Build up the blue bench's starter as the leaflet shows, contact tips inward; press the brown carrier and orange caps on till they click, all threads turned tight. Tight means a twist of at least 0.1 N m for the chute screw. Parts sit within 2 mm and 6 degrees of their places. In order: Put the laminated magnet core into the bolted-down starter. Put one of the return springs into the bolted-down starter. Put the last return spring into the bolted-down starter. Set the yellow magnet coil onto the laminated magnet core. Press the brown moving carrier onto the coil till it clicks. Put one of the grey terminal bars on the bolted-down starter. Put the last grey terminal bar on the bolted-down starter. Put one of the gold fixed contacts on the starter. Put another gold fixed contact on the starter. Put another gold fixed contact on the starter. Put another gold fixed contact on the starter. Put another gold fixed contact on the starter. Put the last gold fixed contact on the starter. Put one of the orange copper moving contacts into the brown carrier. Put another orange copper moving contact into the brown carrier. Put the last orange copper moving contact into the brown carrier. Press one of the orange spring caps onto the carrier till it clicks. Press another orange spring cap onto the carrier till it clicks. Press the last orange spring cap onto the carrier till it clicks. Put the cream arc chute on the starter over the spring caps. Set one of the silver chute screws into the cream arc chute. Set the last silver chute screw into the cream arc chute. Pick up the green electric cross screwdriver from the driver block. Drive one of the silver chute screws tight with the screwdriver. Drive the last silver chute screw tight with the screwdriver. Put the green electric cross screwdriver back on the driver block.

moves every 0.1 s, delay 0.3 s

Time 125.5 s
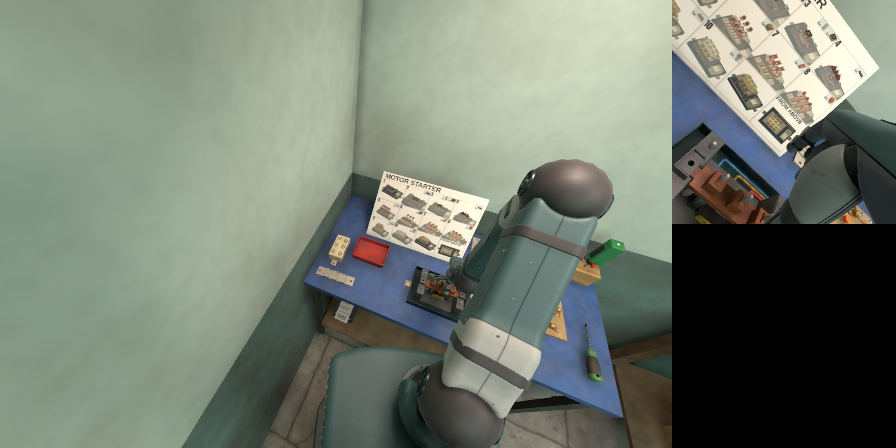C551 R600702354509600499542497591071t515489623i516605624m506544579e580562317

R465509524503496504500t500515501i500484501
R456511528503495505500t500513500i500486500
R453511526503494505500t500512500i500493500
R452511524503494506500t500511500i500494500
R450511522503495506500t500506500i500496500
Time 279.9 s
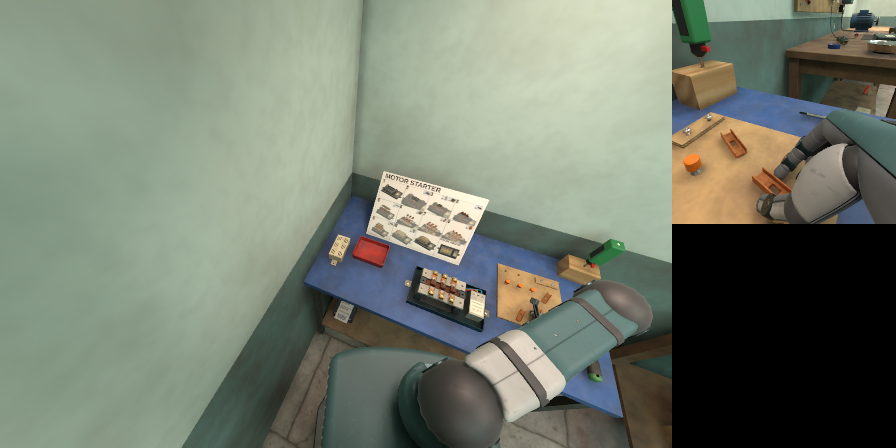C551 R687732332520576562596498471010t517529625i516564626m506543574e624611294

Rt499506498i501494498m500500499
Rt499508497i501493497m500500497
Rt499509498i501493498
Rt499506499i501495499m500500497
Rt499504499i501496499m500500497
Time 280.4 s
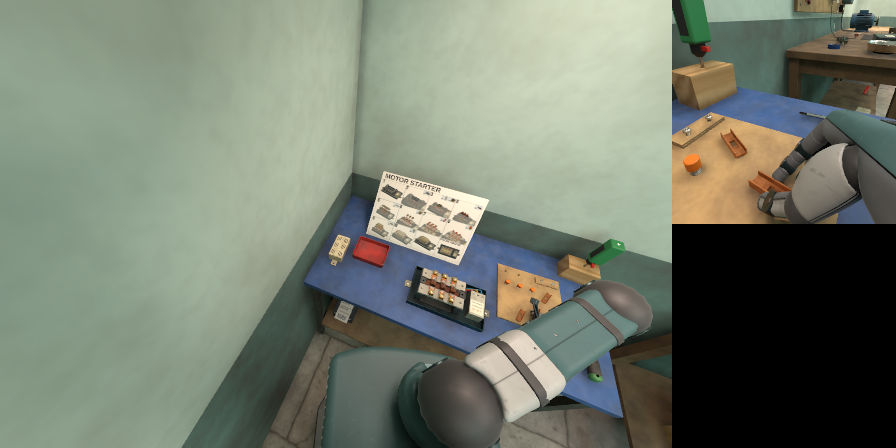C551 R687732332520576562596498471006t517531625i516559626m506544574e624611294

Rm500500497
Rm500500497
Ri500496499
hold
hold
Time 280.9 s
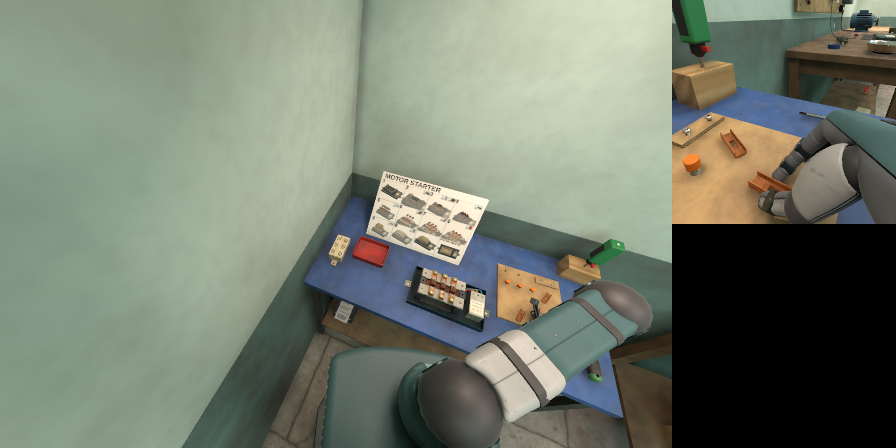C551 R687732332520576562596498471005t517531624i516559626m506544569e624612294

R499479501
R497458502500499500500
R491451506500498499500
R482455512500496500500
R473464518500495500500t501505499i501495498
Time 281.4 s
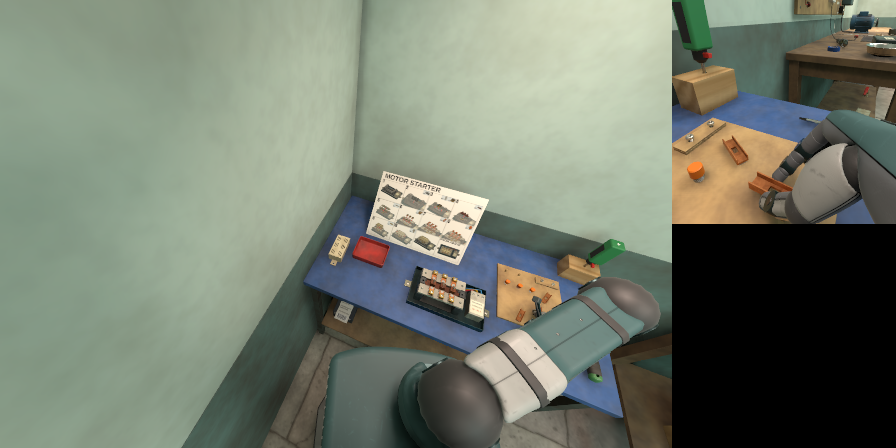C551 R687726332520576562596498471005t516531624i516559626m506544568e623608294

R465474522500493500500t501506499i501494498m500500499
R459484523500492500500t501507498i501493498
R455491523500492500500t502508498m500500498
R453497522500492501500
R453500520500492501500m500500498
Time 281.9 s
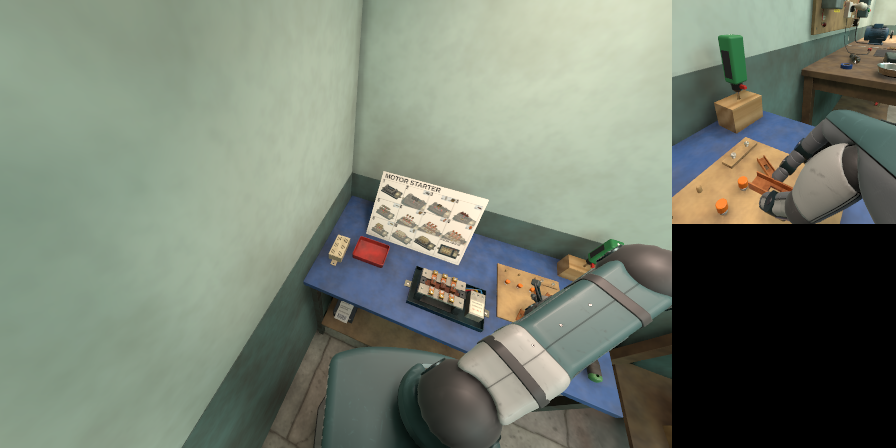C551 R674707339515576563598497480005t515532624i516559625m506544567e617586297

R452500518500492500500
R451500516501491500500
R450500514500491500500
R450500512500491500500
R449500509500491501500
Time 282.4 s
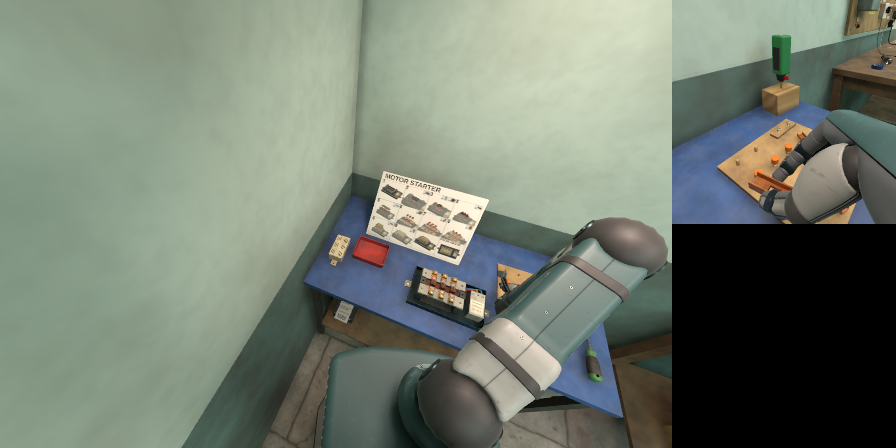C551 R648705349505576565600498495005t516532624i516559626m506544565e608581306

R449500506500491501500
R449500504501491500500
R449501502501491500500
R452505500500491500500
R458509498500492501500
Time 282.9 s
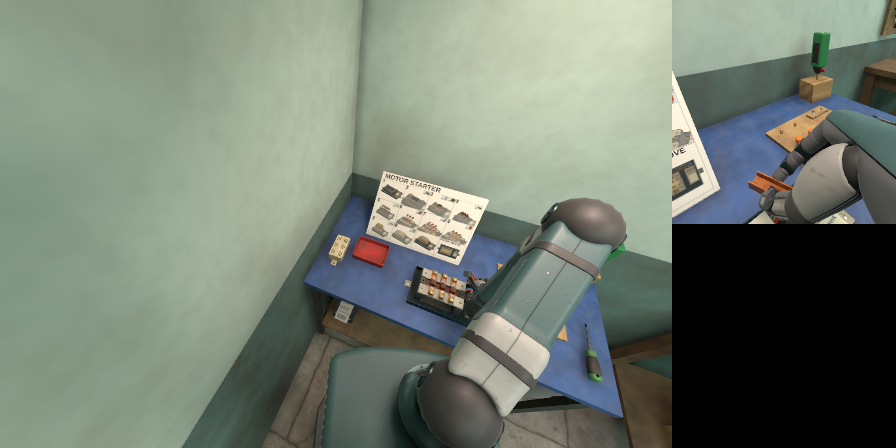C551 R624705353495576565599498510005t516532624i516559626m506544565e600580315

R474507499500495501500
Rt501505499i501495499
Rt501504499m500500501
Rm500500502
hold
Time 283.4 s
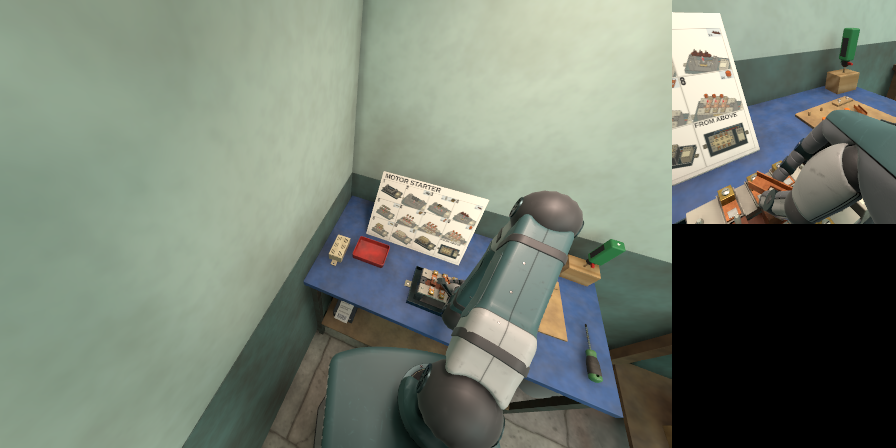C551 R601708352486576563597498524005t516532624i516559626m506544565e592584324

Rm500500502
R500501500501500499500
R500503501502499498500
R499504501502499498500
R499505500
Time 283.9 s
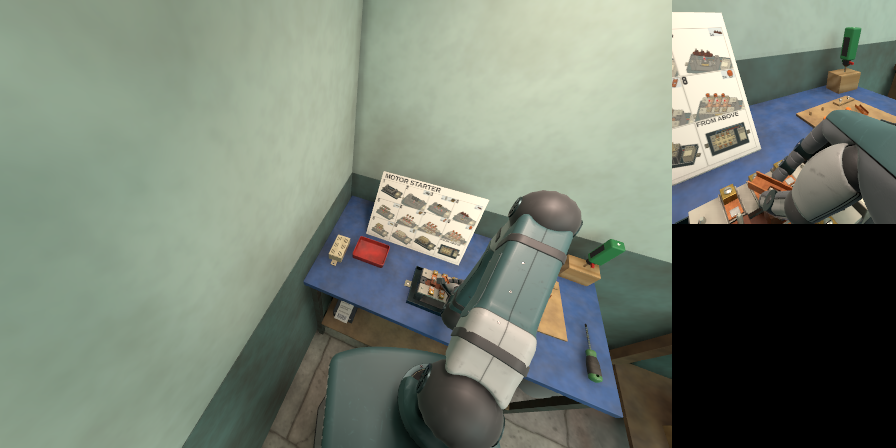C551 R601708353485576564597498525005t516532624i516559626m506544567e592584324

R500505500
R500506500
R500506500
R500505500
R500505500
